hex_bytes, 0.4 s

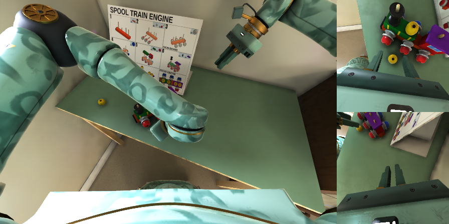R 204 287 391, -50 86 -10, -19 0 98, 13. L -37 392 180, -37 86 36, 69 -1 72, 54. Base. Camera 446, 0 86 51, 100 0 0

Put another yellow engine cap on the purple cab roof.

800800800800800800E177B28038268008008008A6800800800
